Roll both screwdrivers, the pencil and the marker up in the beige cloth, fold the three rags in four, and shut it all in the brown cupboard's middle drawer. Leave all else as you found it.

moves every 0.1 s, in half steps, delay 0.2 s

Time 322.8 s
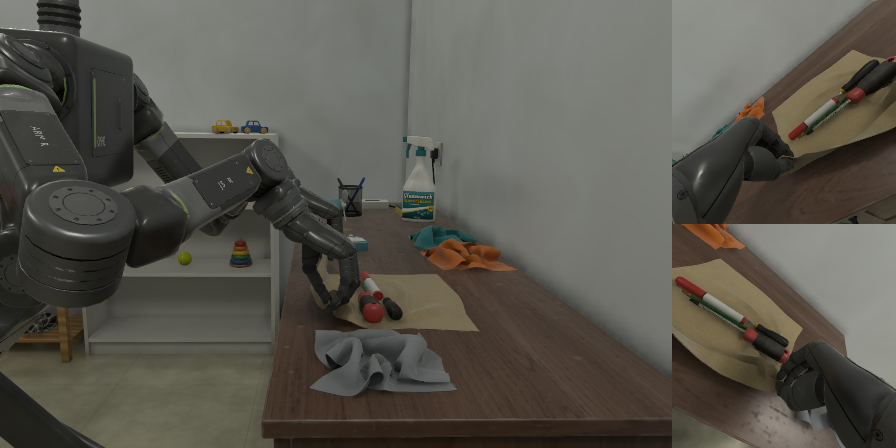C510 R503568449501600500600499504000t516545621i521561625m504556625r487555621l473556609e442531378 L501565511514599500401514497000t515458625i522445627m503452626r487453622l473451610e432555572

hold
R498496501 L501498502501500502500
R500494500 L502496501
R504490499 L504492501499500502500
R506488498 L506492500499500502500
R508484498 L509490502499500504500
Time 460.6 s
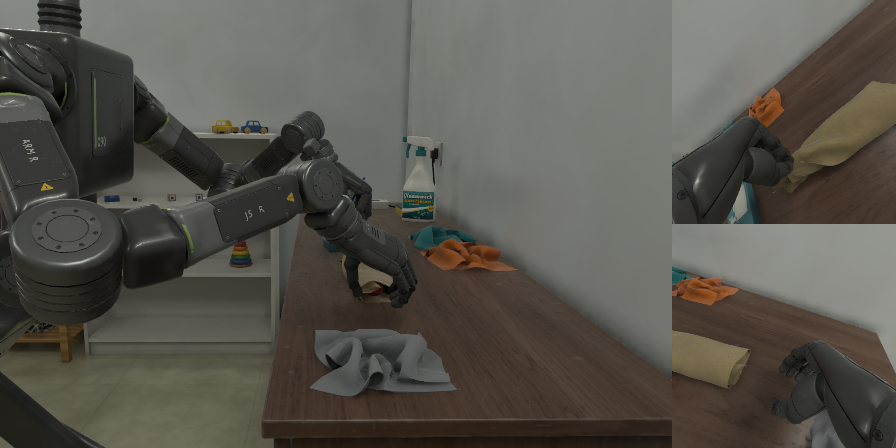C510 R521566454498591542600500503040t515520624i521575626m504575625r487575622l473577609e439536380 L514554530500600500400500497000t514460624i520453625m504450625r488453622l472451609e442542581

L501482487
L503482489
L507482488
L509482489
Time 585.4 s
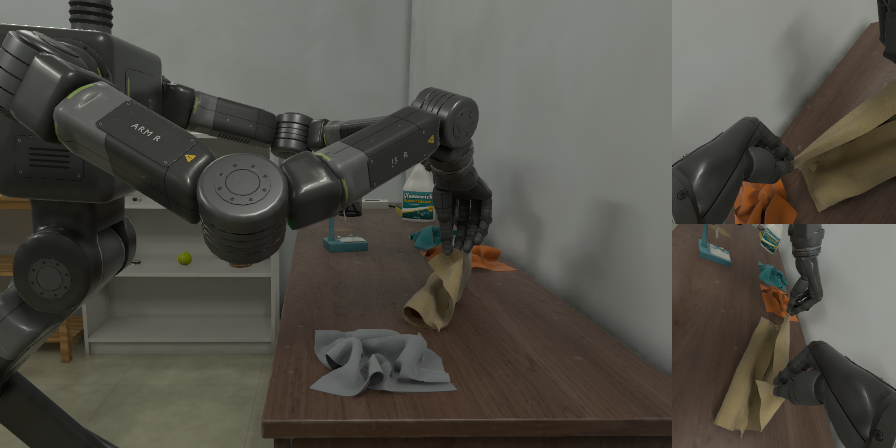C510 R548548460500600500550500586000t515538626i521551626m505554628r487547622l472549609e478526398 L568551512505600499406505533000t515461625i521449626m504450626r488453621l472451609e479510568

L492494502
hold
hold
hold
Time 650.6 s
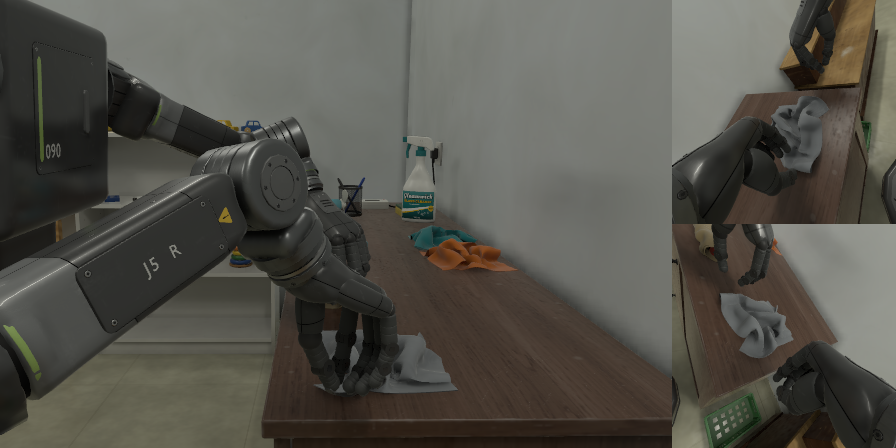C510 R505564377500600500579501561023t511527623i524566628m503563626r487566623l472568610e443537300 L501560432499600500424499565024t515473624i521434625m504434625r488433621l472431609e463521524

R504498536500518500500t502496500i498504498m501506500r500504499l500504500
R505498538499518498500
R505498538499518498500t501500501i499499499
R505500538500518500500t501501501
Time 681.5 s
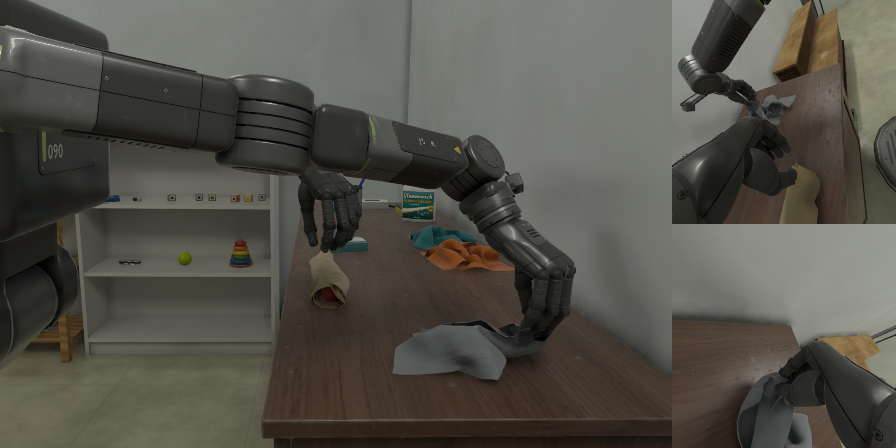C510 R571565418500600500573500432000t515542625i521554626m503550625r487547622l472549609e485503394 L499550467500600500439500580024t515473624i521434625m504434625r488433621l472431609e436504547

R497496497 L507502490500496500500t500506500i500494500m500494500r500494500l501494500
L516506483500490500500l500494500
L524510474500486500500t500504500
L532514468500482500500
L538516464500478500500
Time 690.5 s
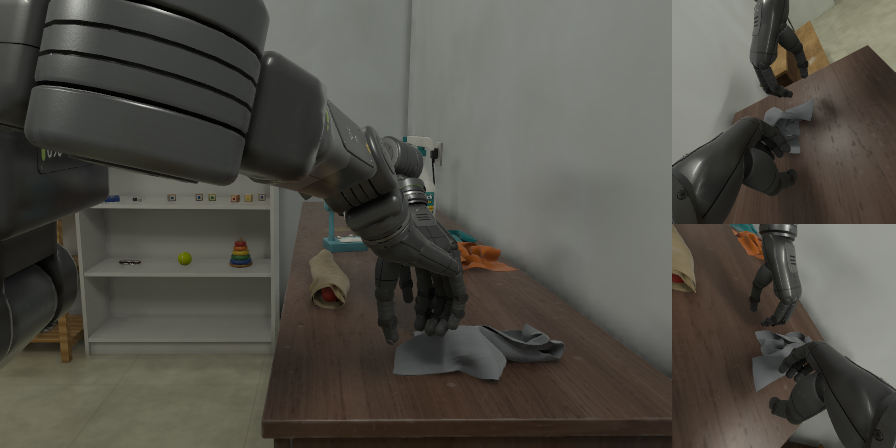C510 R527562405500600500578500563038t515520624i521574625m504574625r488574621l472576609e482497317 L535566443502600500463501593023t515472624i521434626m504433625r488434621l472431609e470518518

L506502486499516475500t500502500e497504503
L508504483499518473500
L508504483498520471500
R500496500 L508506483498520471500
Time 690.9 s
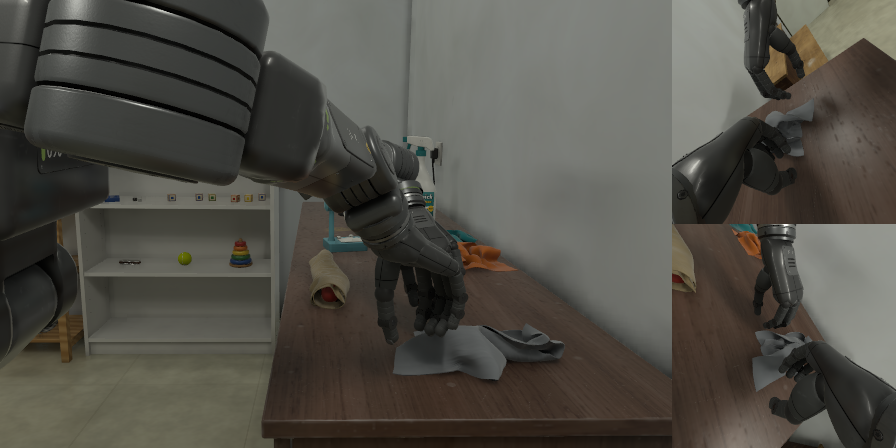C510 R527562405500600500578500563038t515520624i521574625m504574625r488574621l472576609e482497317 L537567441514599499471505596023t515472624i521435626m504434625r488434621l472432609e469519518

L506508486496518472500
L507512488497516476500
L504518493
L505520495498504494500
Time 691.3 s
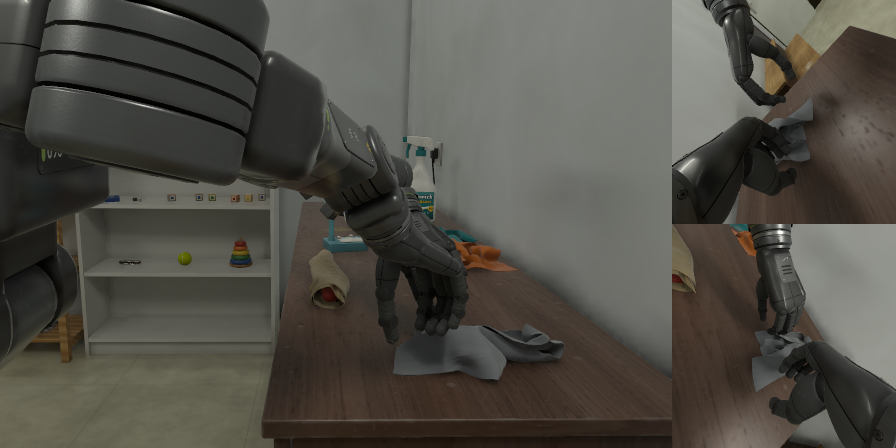C510 R527562405500600500578500563038t515520624i521574625m504574625r488574621l472576609e482497317 L539569437533594494486511598023t515472624i521435626m504434625r488434621l472432609e467522518

L501524498499500498500
L502522499
L500514500
L500508500
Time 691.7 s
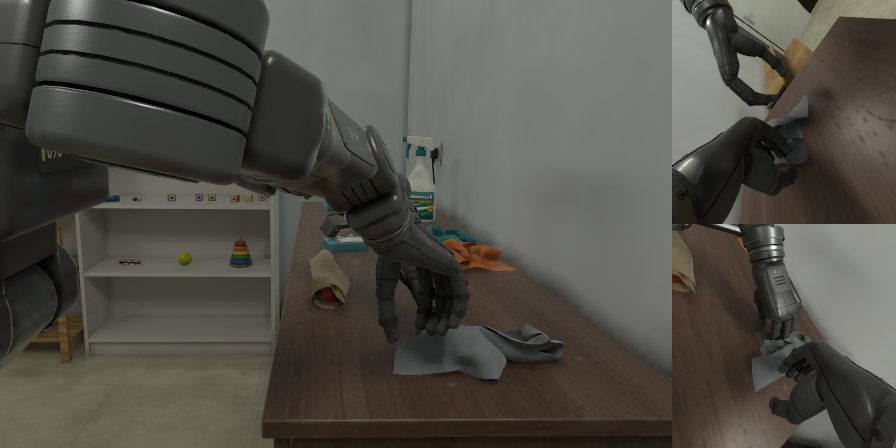C510 R527562405500600500578500563038t515520624i521574625m504574625r488574621l472576609e482497317 L541573437536593493488512599023t515472624i521435626m504434625r488434621l472432609e467525517

hold
L498500501
hold
hold
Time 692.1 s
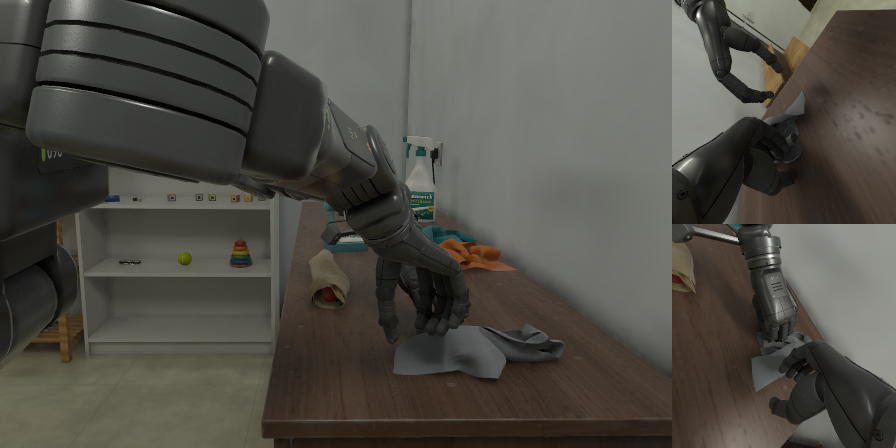C510 R527562405500600500578500563038t515520624i521574625m504574625r488574621l472576609e482497317 L541574437536593493488512599023t515472624i521435626m504434625r488434621l472432609e467525516

hold
hold
L498498501
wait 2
Lt500496500i500506500m500505500r500505500l501505500
hold
Lt500496500i500506500m500505500r500505500l500505500
Lt500496500i500506500m500505500r500505500l500505500
Lt500496500i500506500m500505500r500505500l500505500
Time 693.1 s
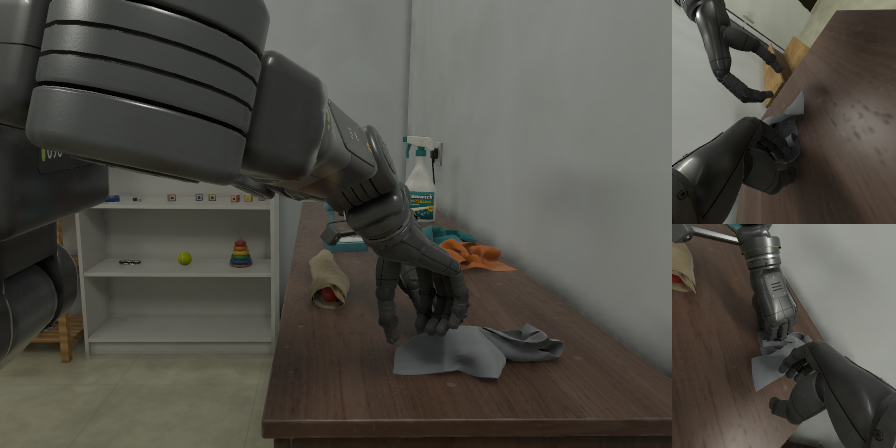C510 R527562405500600500578500563038t515520624i521574625m504574625r488574621l472576609e482497317 L541574437536593493488512599015t515469624i521440626m504439625r488438622l473436609e466525517

Li500506500m500506500r500505500l500505500
Lt500496500i500507499m500506499r500505500l500505500
Lt500496500i500507499m500506500r500505500l500505500
Lt500496500i500506499m500505500r500505500l500505500
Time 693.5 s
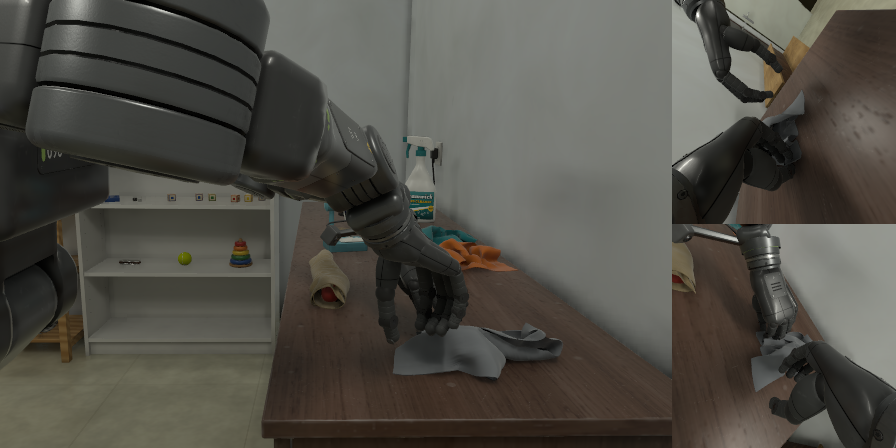C510 R527562405500600500578500563038t515520624i521574625m504574625r488574621l472576609e482497317 L541574437536593493488512599004t515465624i521446626m504445626r488444622l472442609e466525517

Lt500495500m500505500r500505500l500505500
Lt500494500m500505500r500505500l500505500
Lt500496499i500502499m500501499
Lt501488496i499507497m500502498
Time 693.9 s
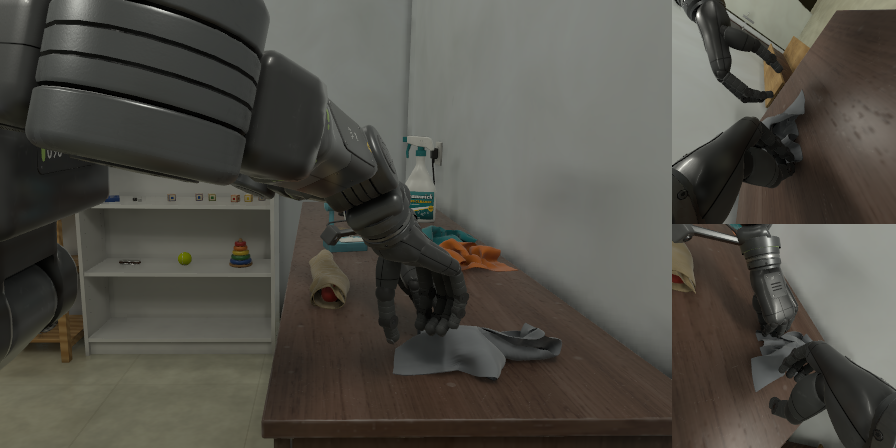C510 R527562405500600500578500563038t515520624i521574625m504574625r488574621l472576609e482497317 L541574437536593493488512599000t515464625i521451625m504451626r487450622l472448609e466525517

Lt502480493i499511496m500504498
Lt503475491i498512495m500506498
Lt504476491
hold
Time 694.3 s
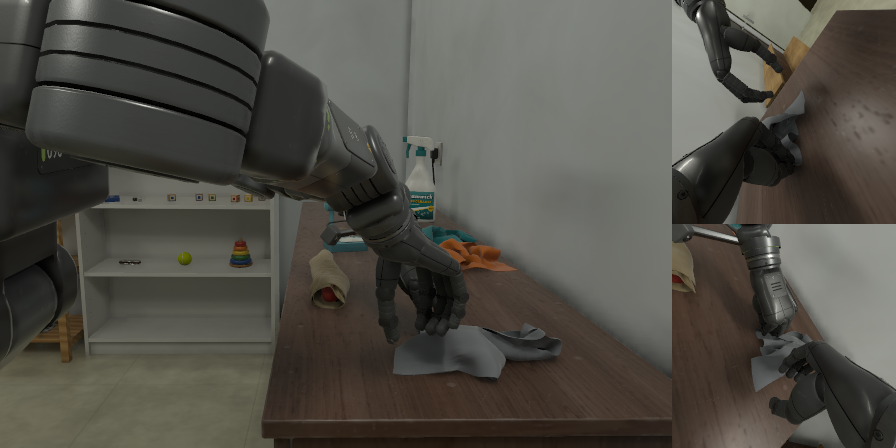C510 R527562405500600500578500563038t515520624i521574625m504574625r488574621l472576609e482497317 L541574437536593493488512599000t512459624i521454624m504454625r488453622l472451609e466525517

hold
Lt507480492
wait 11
L499496502501500502500
L497492505
L498488509502498506500
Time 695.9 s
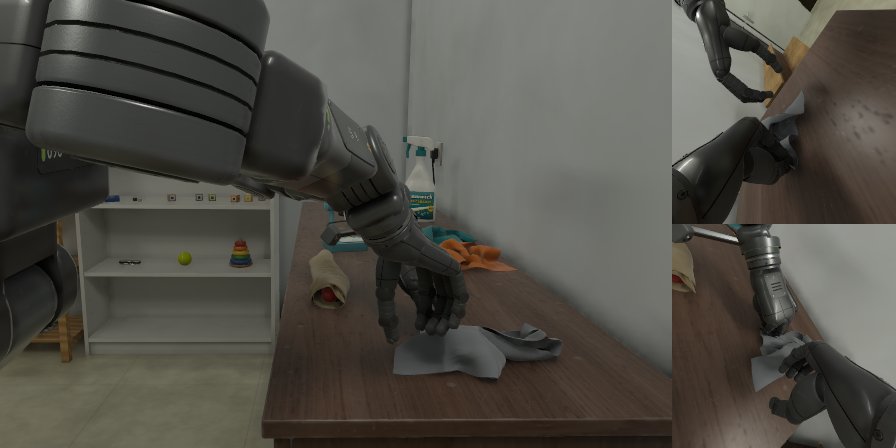C510 R527562405500600500578500563038t515520624i521574625m504574625r488574621l472576609e482497317 L541574437535593493488512599000t509458624i518452625m503452626r488453622l472451609e467525517

L498486515504496507500
L499484519505494509500
L498484523503492510500
L497486526503490510500
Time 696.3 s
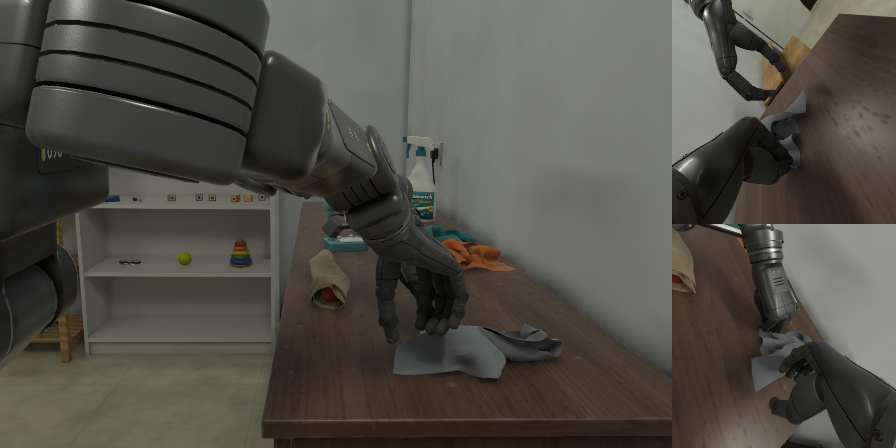C510 R527562405500600500578500563038t515520624i521574625m504574625r488574621l472576609e482497317 L540572440531595496486509599000t509458624i518452625m503452626r488453622l472451609e467523517

L496488528502490508500
L496492530502490508500
L498492530502490508500
L498492530502490508500
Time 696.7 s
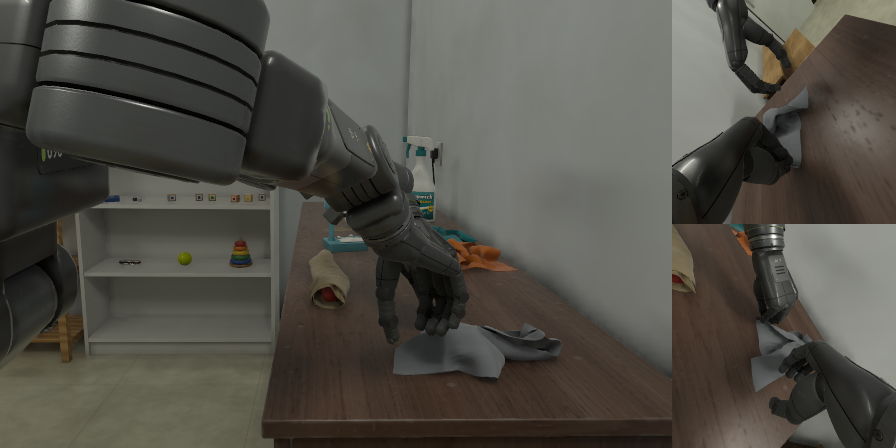C510 R527562405500600500578500563038t515520624i521574625m504574625r488574621l472576609e482497317 L540571446525597499478507597000t509458624i518452625m503452626r488453622l472451609e466521520

L499492532502490508500
L499494532502490508500
L498494530502490508500e497486511
L498494530502490508500e497484511
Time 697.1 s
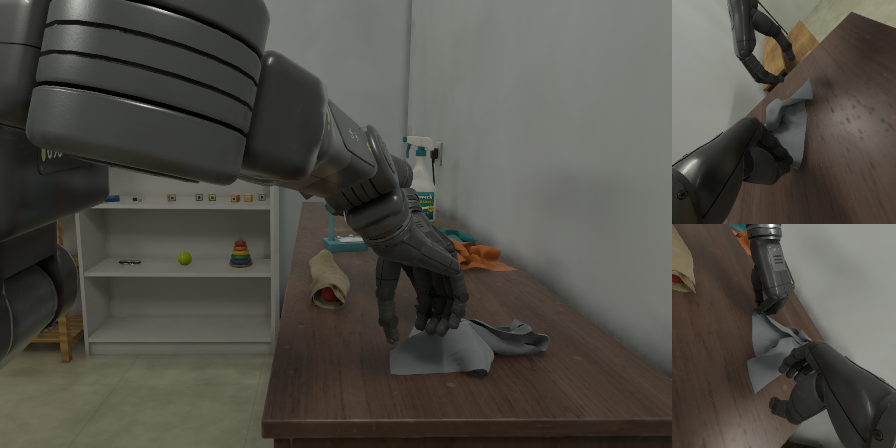C510 R527562405500600500578500563038t515520624i521574625m504574625r488574621l472576609e482497317 L540570452520598502471504596000t509458624i518452625m503452626r488453622l472451609e465520522

L496494530502490508500
L498494528502492508500
L498494523502492506500
L499494517501494504500
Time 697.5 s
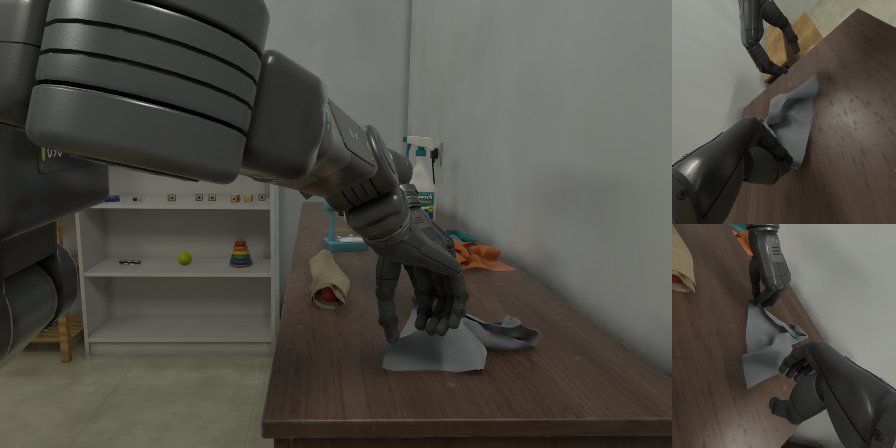C510 R527562406500600500578500563038t515520624i521574625m504574625r488574621l472576609e482496317 L539569458515599504465501594000t509458624i518452625m503452626r488453622l472451609e464517525

L497496511
L497496505501498502500
L498498501
hold
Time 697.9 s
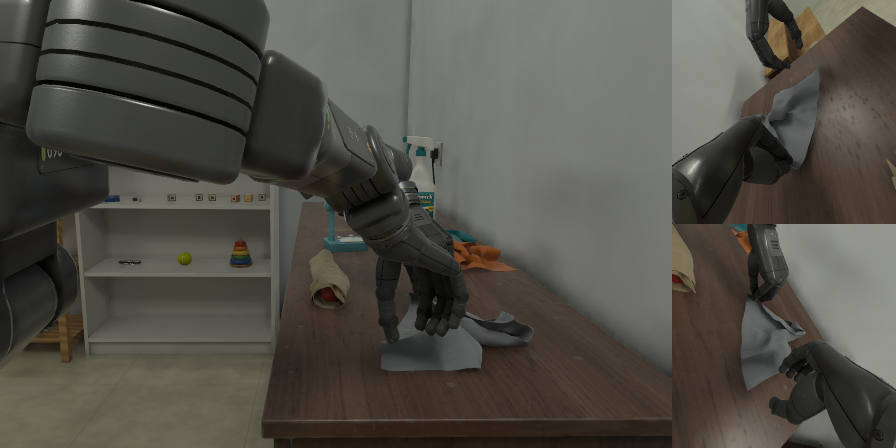C510 R527562406500600500578500563038t515520624i521574625m504574625r488574621l472576609e482496317 L539569460513599505463500593000t509458624i518452625m503452626r488453622l472451609e463516525

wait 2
R497500503
R497504505500498500500
R497508511500496500500
R497512518500494500500
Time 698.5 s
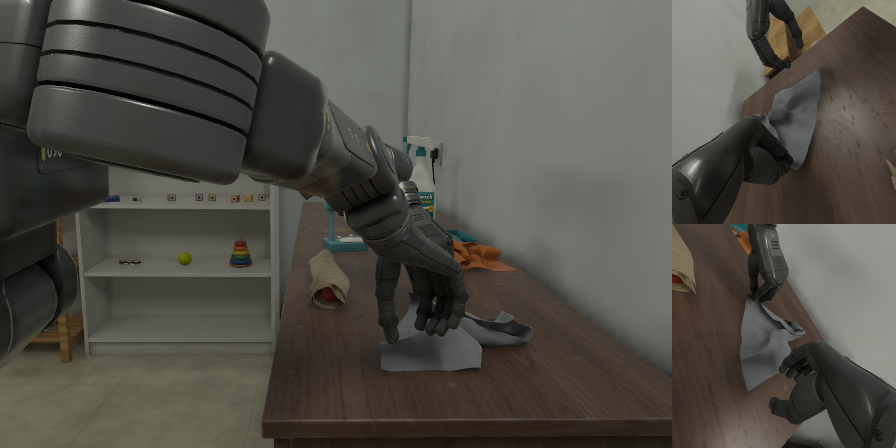C510 R527562406500600500578500563038t515520624i521574625m504574625r488574621l472576609e482497317 L539569460513599505463500593000t509458624i518452625m503452626r488453622l472451609e463516525

R496514524498494501500
R498518528498492501500
R498518528500492500500e514506527
R498520528500492500500
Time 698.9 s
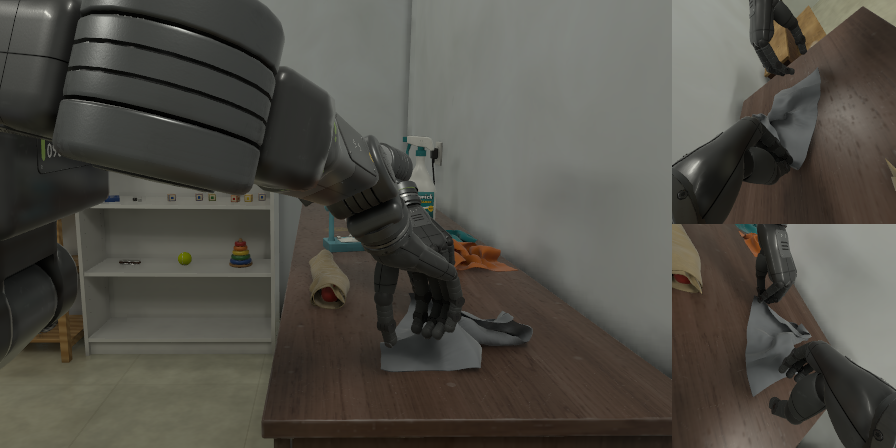C510 R527566411500600499574501567038t515520624i521574625m504574625r488574621l472576609e484498321 L539569460513599505463500593000t509458624i518452625m503452626r488453622l472451609e463516525

R498522521
R498526515500496500500
R498528507
R499524502
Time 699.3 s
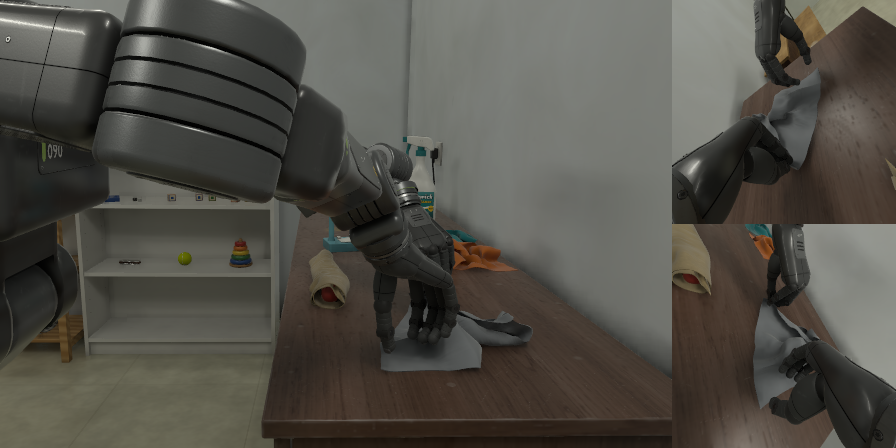C510 R527570415499600499572501569038t515520624i521574625m504574625r488574621l472576609e486501325 L539569460513599505463500593000t509458624i518452625m503452626r488453622l472451609e463517525

R498518499
R498510499
hold
hold
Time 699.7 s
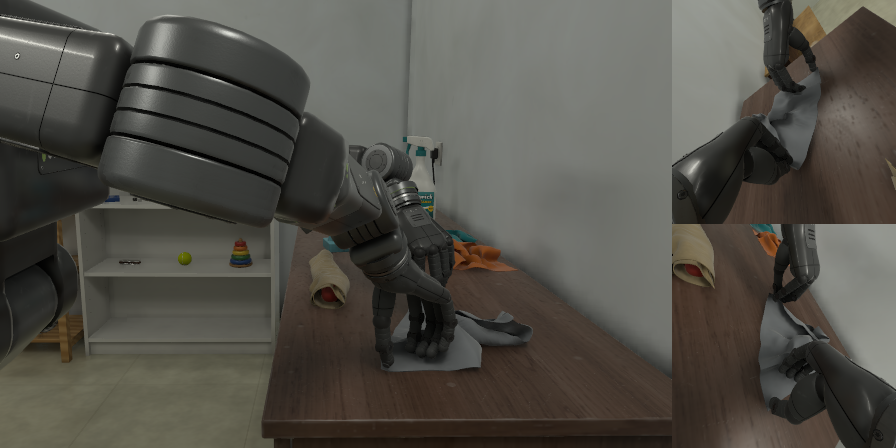C510 R527574415499600499572501569038t515520624i521574625m504574625r488574621l472576609e486503326 L539569460513599505463500593000t509458624i518452625m502452626r488453622l472451609e463517525

hold
R498500499
R498504499
R498506499
R498508499
R498508499 Lm502507496
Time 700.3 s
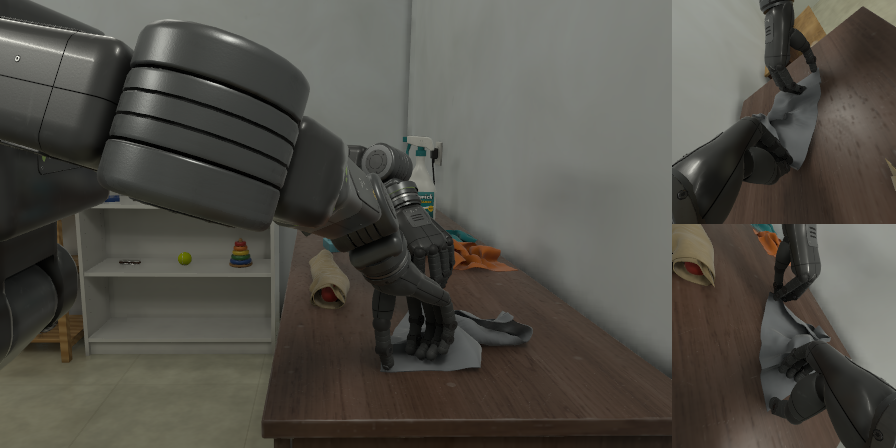C510 R527575415500600500572501569038t515520624i521573625m504574625r488574621l472576609e486504326 L539569460513599505463500593000t509458624i518452625m503452626r488453622l472451609e463517525

R498508499i500500501m500500501
Rt500501500
hold
hold
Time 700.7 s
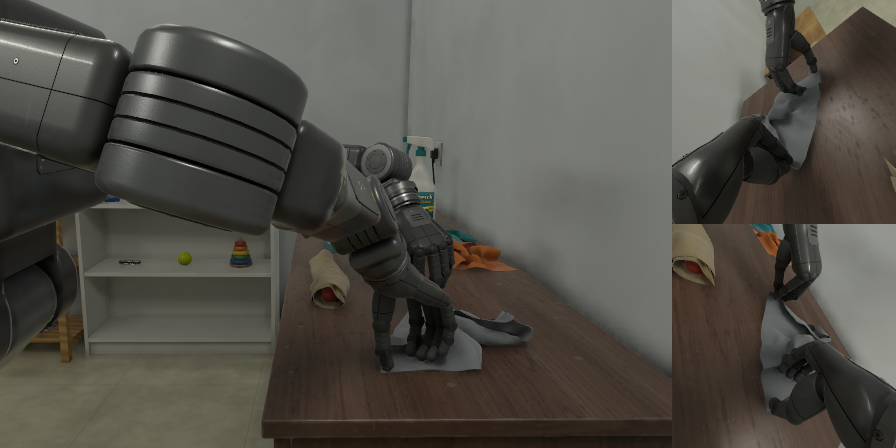C510 R527575415500600500572500569038t515520624i521572625m504572625r488574621l472576609e486504326 L539569460513599505463500593000t509458624i518452625m503451626r488453622l472451609e464517525

hold
Ri500502500
hold
Rt500502501m501502501
hold
Ri500502501
hold
Ri500501500 L498498494
Rt500502499m500502500 L497498488
Rm499502500 L494498479
L492496473
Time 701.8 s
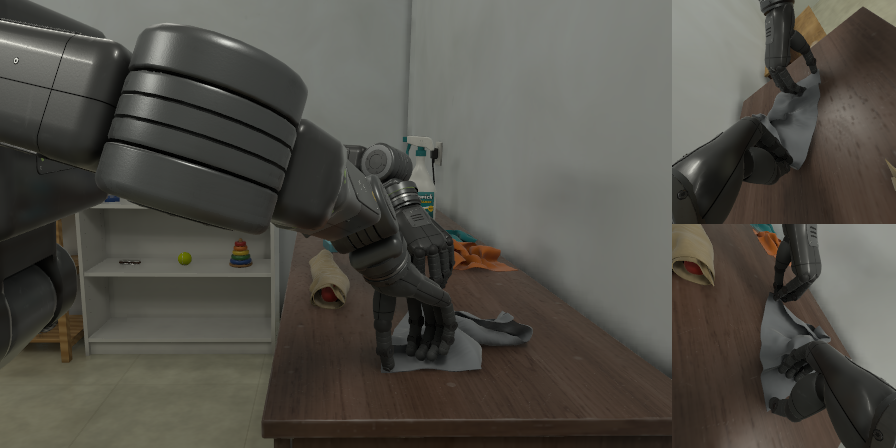C510 R527575415500600500572500569038t515520625i521574626m505573625r488574621l472576609e486504327 L539569459513599505463500593000t509458624i518452625m503451626r488453622l472451609e464517525

L492496473
Ri501501500 L493498481
Rt501500500 L495498489
hold
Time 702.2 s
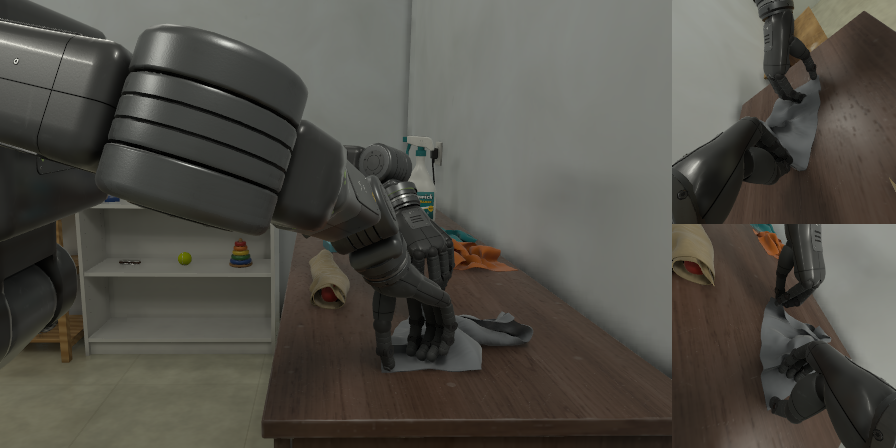C510 R527575415500600500572500570037t515521624i521574625m504574625r488574621l472576609e486504326 L538569454513599505463500593000t509458624i518452625m503451626r488453622l472451609e465517524

Rm500501501
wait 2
Rt500505500i500496500m500496500r500495500l501495500
hold
R497506497i499496500m500495500l500495500
Rt500504500i500496500m500496500r500496500l500495500
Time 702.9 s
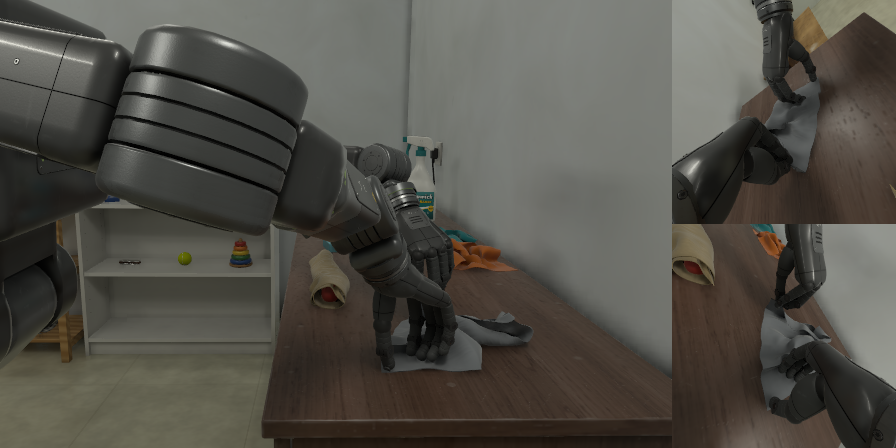C510 R527575416500600500572500570033t515523624i522571625m504571625r488570621l473572609e486504326 L538569454513599505463500593000t509458624i518452625m503451626r488453622l472451609e465517524

R497508497t500504500i500496500m500496500r500496500l500495500
Rt500504500i500496500m500496500r500496500l500495500
Rt500505500i500496500m500496500r500496500l500495500
Rt500505500i500496500m500496500r500496500l500495500
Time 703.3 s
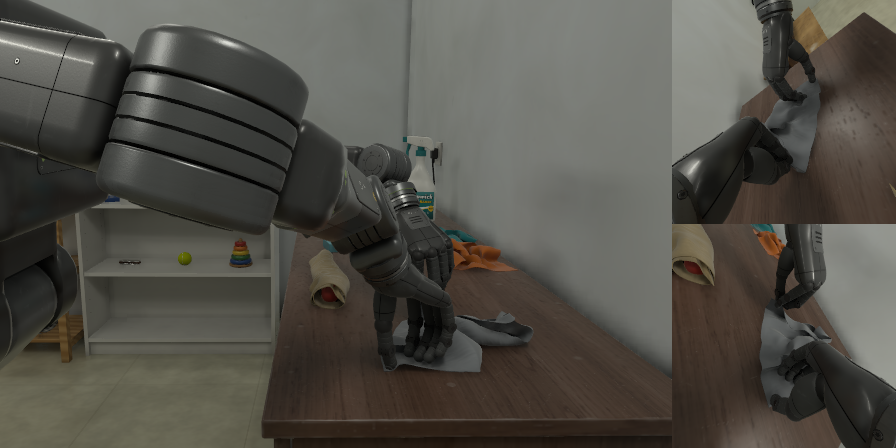C510 R527575415500600500572500569027t515525624i521568625m504567625r488566621l472567609e486504326 L538569454513599505463500593000t509458624i518452625m503451626r488453622l472451609e465517524

Rt500505500i500496500m500496500r500496500l500495500
R498506499t500506500i500496500m500496500r500496500l500494500
Rt500506499i500496500m500495500r500496500l500494500
Rt500507499i500495500m500495500r500495500l500494500
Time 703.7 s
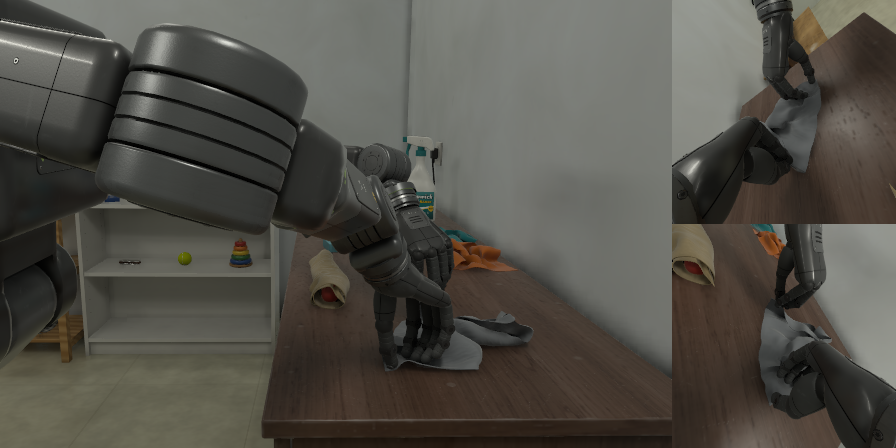C510 R527575415499600500572501569018t515529625i521563625m504561625r488561621l472560609e486504327 L538569454513599505463500593000t509458624i518452625m503451626r488453622l472451609e465517524

Rt501507499i500495500m500495500r500495500l500494500
Ri500495500m500495500r500495500l500494500
Rt500504500i500495500m500495500r500495500l501495500
R495508495t500504500i500495500m500495500r500495500
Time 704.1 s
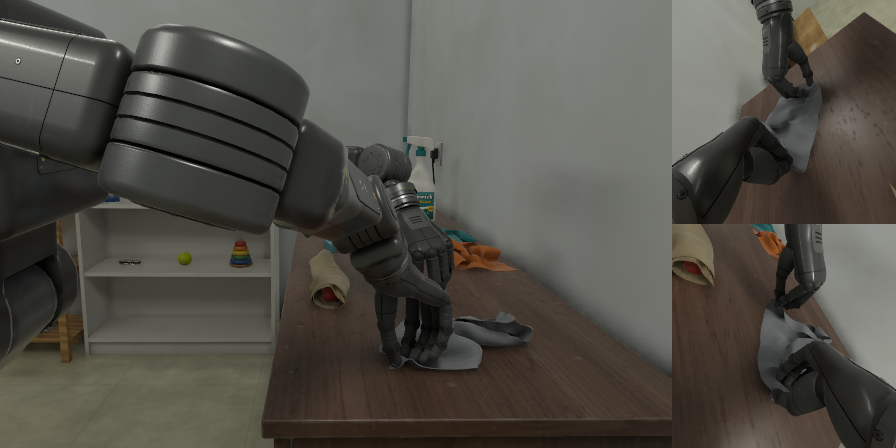C510 R527575416500600500572500569006t515535624i521557625m504555625r488555622l472552610e486504327 L538569454513599505463500593000t509458624i518452625m503451626r488453622l472451609e465517524

Rt500504500i500495500m500495500r500495500
Rt500505500i500494500m500495500r500495500
Rt500505500i500494499m500495500
Rt500506500
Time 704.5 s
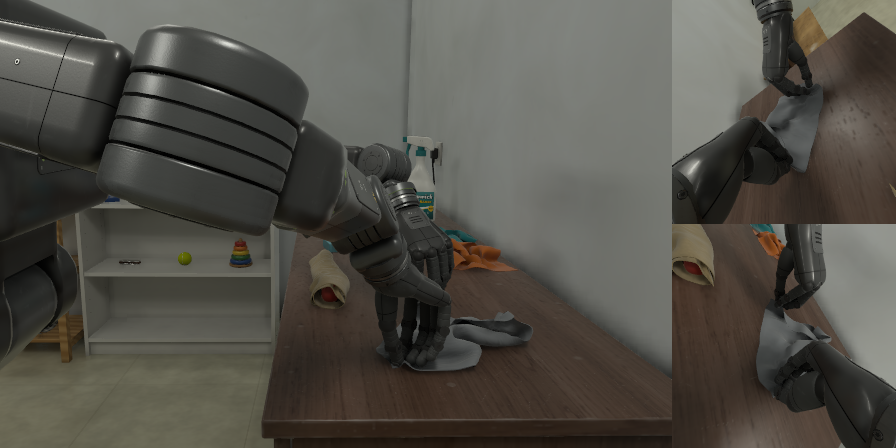C510 R527575416500600500572500570000t515538625i521553626m504551626r488549622l473549610e486504326 L538569454513599505463500593000t509458624i518452625m503451626r488453622l472451609e465517524

R497508497t500505499m500499499
Rt501509497i499493498m500497499
Rt501514495i499491497m501496498
hold
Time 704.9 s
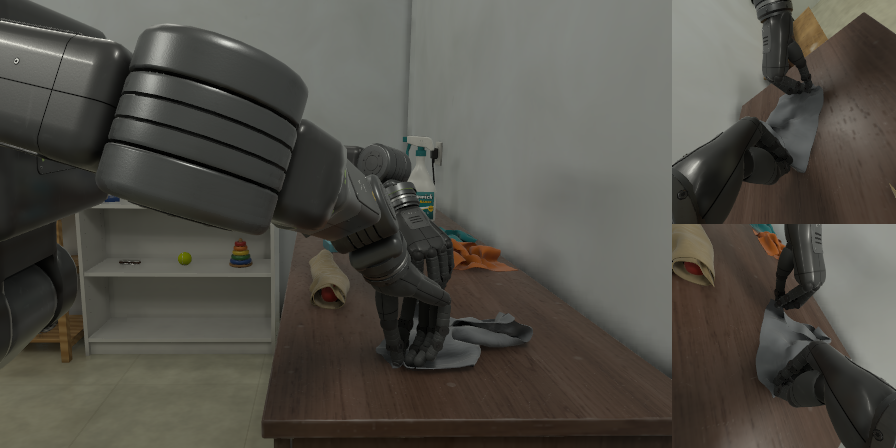C510 R527575416500600500572500569000t515539625i522551626m504548626r488547622l473549609e486504327 L538569454513599505463500593000t509458624i518452625m503451626r488453622l472451609e465517524

hold
Rt502512496
hold
hold
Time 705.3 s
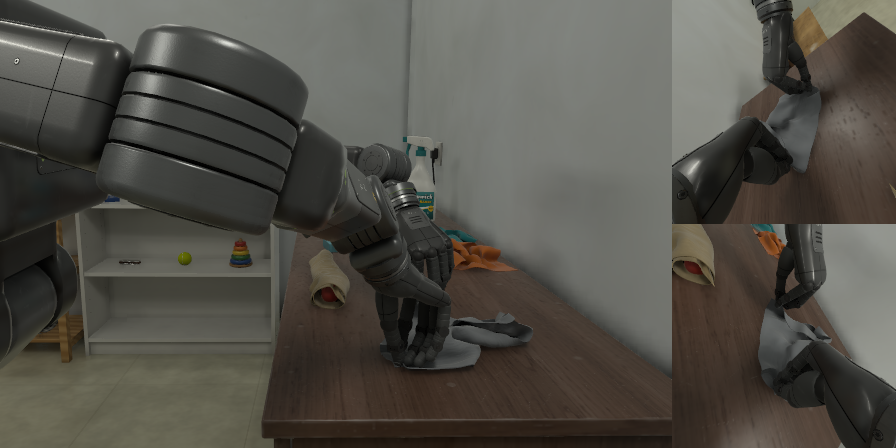C510 R527575415500600500572500569000t514541624i522548625m505546625r488547622l473549609e486504327 L538569454513599505463500593000t509458624i518452625m503451626r488453622l472451609e465517524

hold
Ri498493497
hold
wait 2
Rm500497499
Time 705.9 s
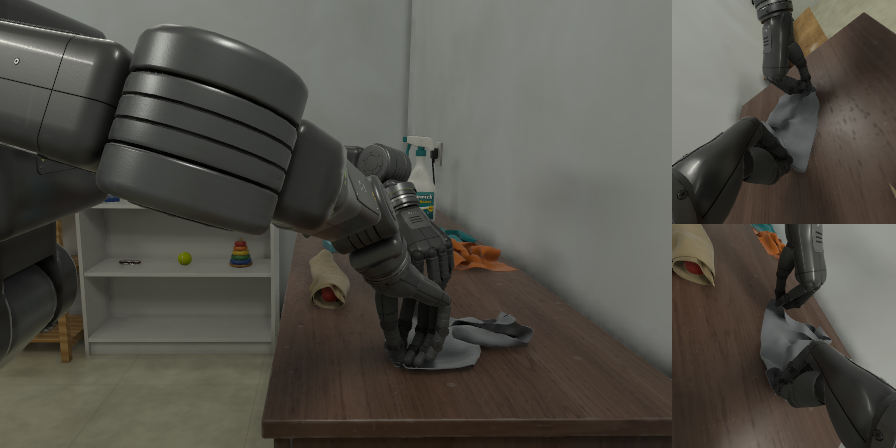C510 R527575416500600500572500569000t514541624i521548625m504546625r488547622l473549609e486504327 L538569454513599505463500593000t509458624i518452625m503451626r488453622l472451609e465517524

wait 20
Rt503517493i499491496m500496497
Rt504521491i499489495m500495497
hold
hold
hold
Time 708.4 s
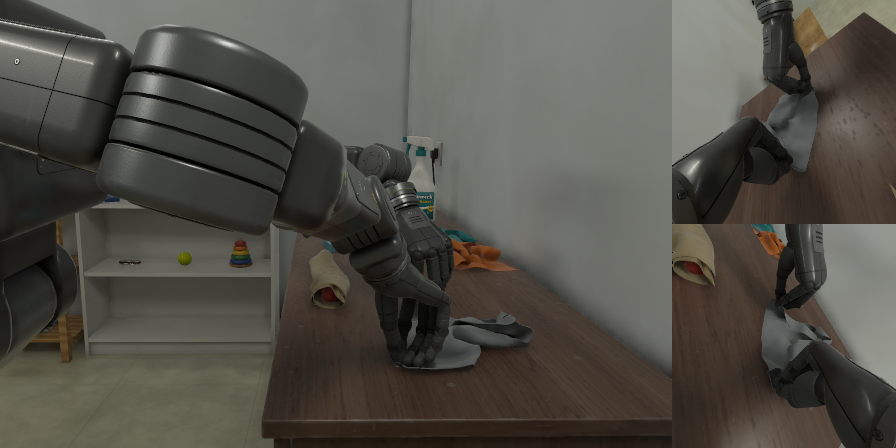C510 R527575415500600500572500569000t514544624i523547625m503546625r488547622l473549609e486504327 L538569454513599505463500593000t509458624i518452625m503451626r488453622l472451609e465517524

hold
R498500499
R497498497
R498492499
R498482499
R498474499
R498472499t503516493
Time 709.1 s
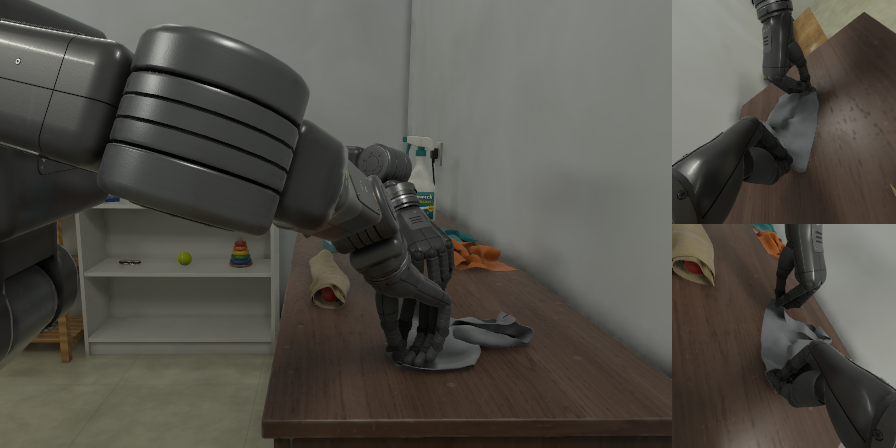C510 R527574415499600500572501569000t514546623i524548625m504545625r488547622l473549609e486503326 L538569454513599505463500593000t509458624i518452625m503451626r488453622l472451609e465517524

R498478499
R500484500
R499492498
Rt501502500i497499499m501504500r500504500l500504500
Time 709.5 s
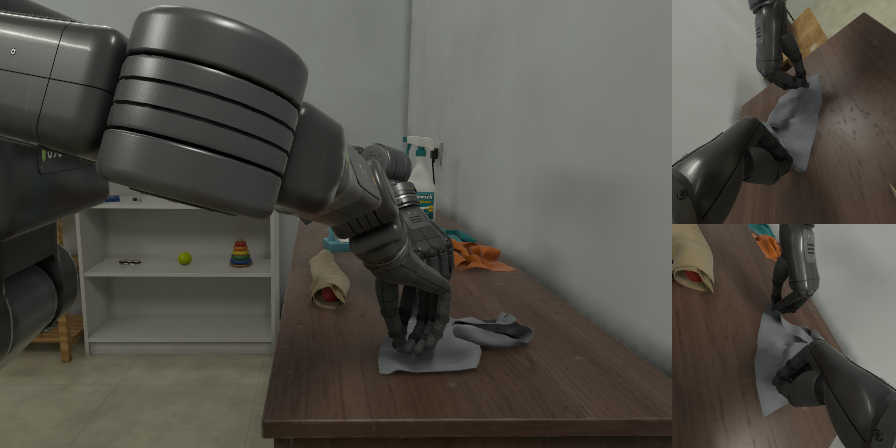C510 R527570415499600499572501569000t514546623i524548625m504545625r488547622l473549609e486501326 L538569454513599505463500593000t509458624i518452625m503451626r488453622l472451609e465517524

hold
Rt501501500i497498499
Rt501501499m500502500
Rt500499500i499496499m499502501
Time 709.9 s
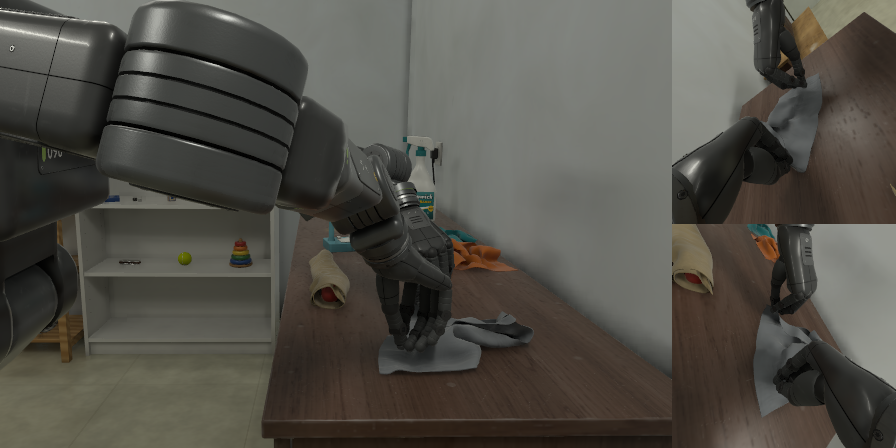C510 R527570415499600499572501569000t515546623i522553626m504548625r488550622l473552609e486501325 L538569454513599505463500593000t509458624i518452625m503451626r488453622l472451609e465517524

Ri500496499
Rt500499500
Rt500498500i500497499
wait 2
Rt500500499
Rt500498500i500501500m499504501r500502500l499502500
R498498501500498500500t500487502i501511502m499511502r499513501l499509501
R498496501500492500500t500473502i502524502m499527503r499523501l497522501
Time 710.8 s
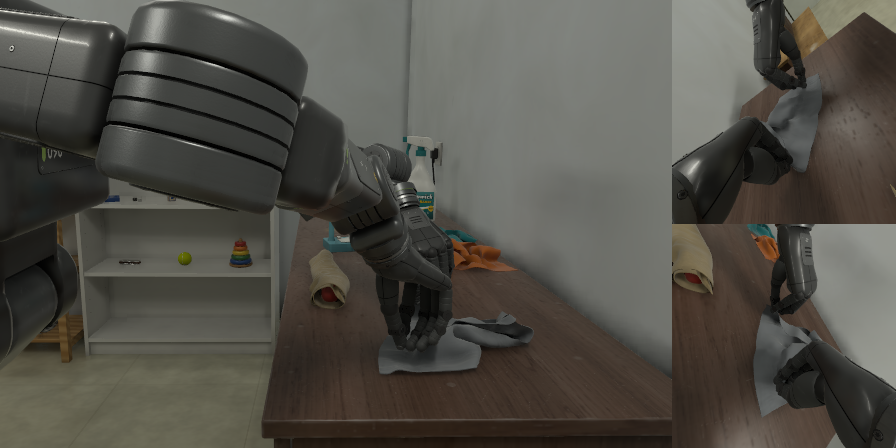C510 R527570415499600499572501569000t514544623i522552626m503549625r488551622l473553609e486501325 L538569454513599505463500593000t509458624i518452625m503451626r488453622l472451609e465517524

R499494502500488500500t500471501i500528500m500525501r500525500l499525500
R499494502500484500500i499519498m501516499r501515499l501519499
R497494503500480500500i498509498m501509498r501510499l501510499
R494494502502476499500l502504499
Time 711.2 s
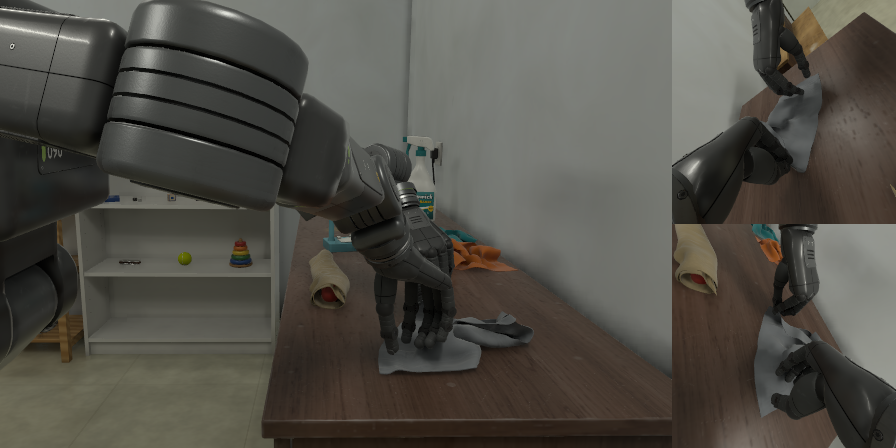C510 R527569416499600499567501574047t514515625i523579627m503576627r487576622l471579610e486500326 L538569454513599505463500593000t509458624i518452625m503451626r488453622l472451609e465517524

R496492501502476499500t501499500r500503500
R496492501500476500500t501500500e503486503
R497492503500476500500t501501500i499499499m501500499e504486505
R497494503499476498500e504492505
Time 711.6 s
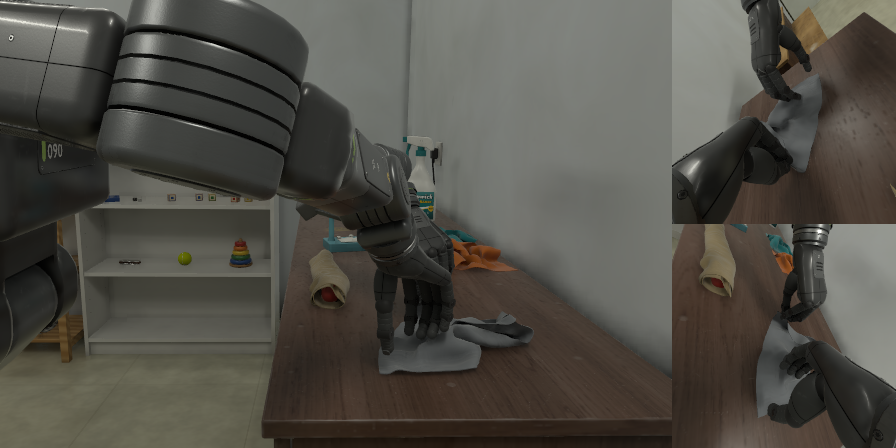C510 R526568416500600500554501584054t514512624i522581626m503581626r488581622l473583609e486498325 L538569454513599505463500593000t509458624i518452625m503451626r488453622l472451609e465517524

R497496503500476500500
R495500504500476500500
R497500503500476500500
R495502504500476500500
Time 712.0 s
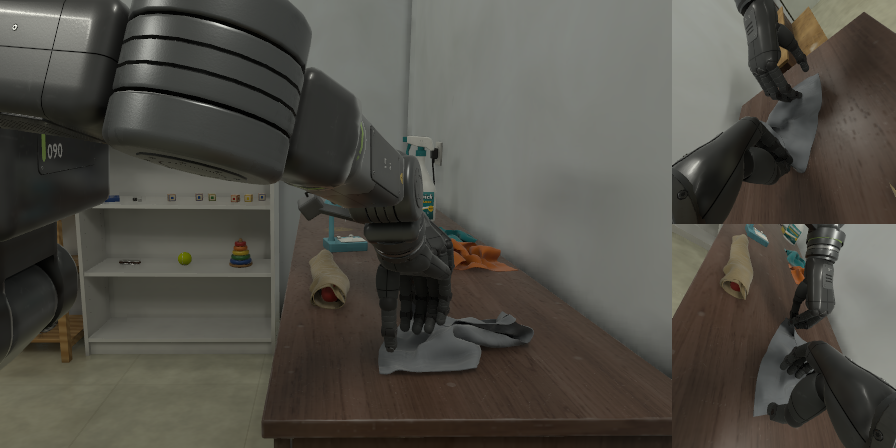C510 R526568417500600499542501591053t515513624i521580625m504581625r488581622l473583609e487497326 L538569454513599505463500593000t509458624i518452625m503451626r488453622l472451609e465517524

R495500504500476500500
R495502504500476500500
R497502503500476500500
R497506503500480500500
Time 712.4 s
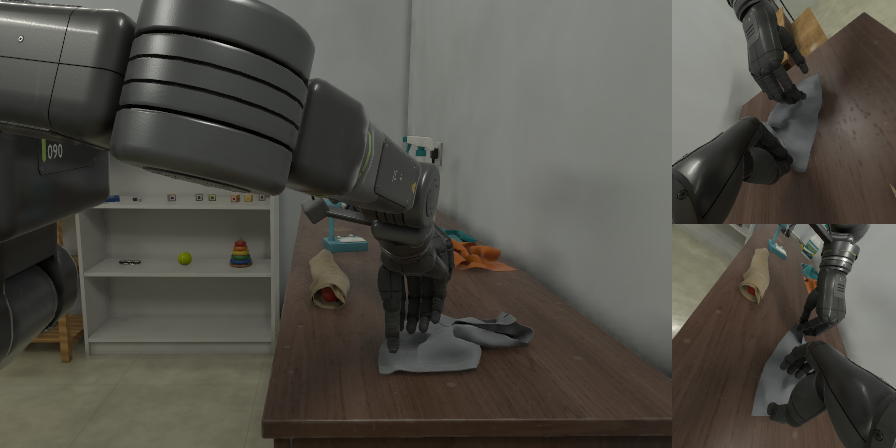C510 R525569418500600499525501597053t515513624i521580625m504581625r488581622l473583609e487500328 L538569454513599505463500593000t509458624i518452625m503451626r488453622l472451609e465517524

R498508501500486500500
R498512501500492500500
R498516499
R498516499
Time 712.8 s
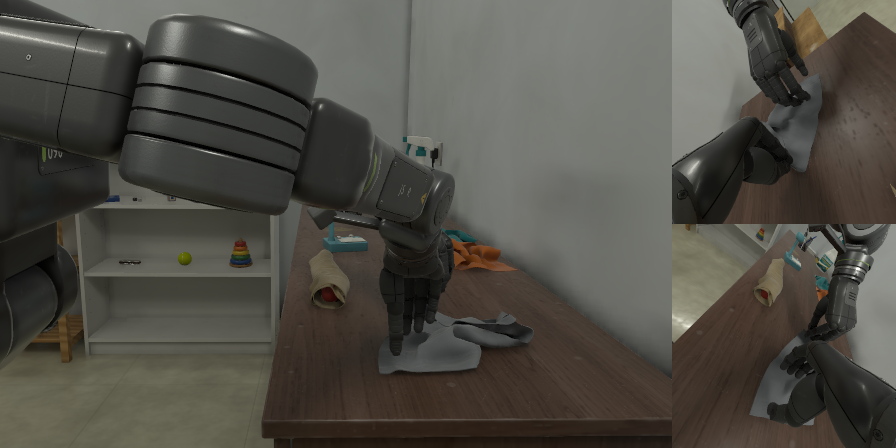C510 R525571418500600499515501599053t515513624i521580625m504581625r488581622l473583609e487503329 L538569454513599505463500593000t509458624i518452625m503451626r488453622l472451609e465517524

R498516499
R498512501
R498508501
R499504498e501496504
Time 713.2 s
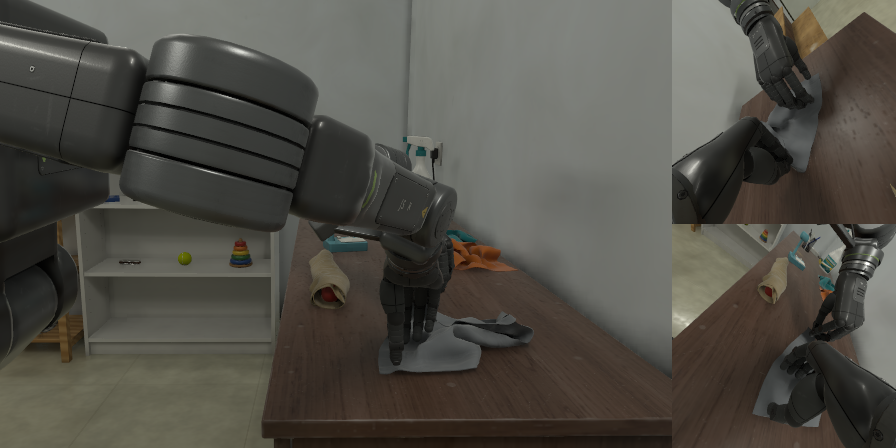C510 R525574418500600499514501599053t515513624i521580625m504581625r488581622l473583609e487505330 L538569454513599505463500593000t509458624i518452625m503451626r488453622l472451609e465517524

hold
hold
hold
hold
